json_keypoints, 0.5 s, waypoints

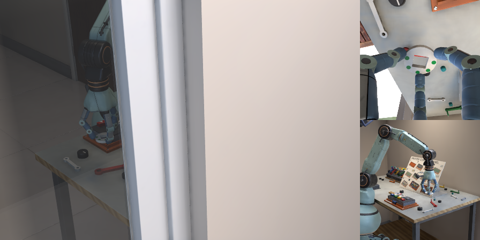R 240 -377 103, 0 0 -100, 68 73 0, 49, tips 0 -32 147, 28 16 146, -28 16 146. Base. Camera 1580 -1220 905, -69 58 -44, 66 75 -4
{"arm": {"points": [240.8, -377.4, 223.0, 216.6, -402.3, 103.1, 263.8, -352.0, 103.0], "thumb": [0.0, -32.3, 146.6], "index": [28.3, 16.5, 146.4], "middle": [-28.0, 16.1, 146.4]}, "base": [0.0, 0.0, 0.000]}

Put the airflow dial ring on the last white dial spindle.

{"arm": {"points": [240.1, -378.0, 223.4, 221.2, -396.9, 103.3, 258.7, -357.1, 103.6], "thumb": [0.0, -26.7, 145.2], "index": [20.9, 11.9, 144.2], "middle": [-21.8, 12.6, 144.7]}, "base": [1.2, 76.9, -0.001]}
